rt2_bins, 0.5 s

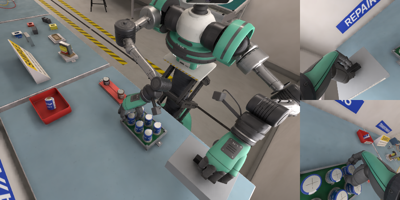R 521 70 891, 0 0 -100, 71 -71 0, 32, tips 14 22 124, 25 67 125, 7 70 126, -10 43 56, -22 42 51. L 526 400 1008, -1 0 -100, -100 3 1, 11, tips 16 -32 124, 21 -58 126, 4 -58 126, -13 -57 122, -28 -54 109. Base. Camera 785 361 1453, -53 -41 -74, -69 71 10

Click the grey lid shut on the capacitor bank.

0 126 119 168 128 128 134 93 129 117 128 127 144 128 128 142 127 128 127 135 128 127 132 126 111 128 128 128 128 255 127 127 128 128 128 128 128 128 128 128 128 128 128 128 128 128 128 128
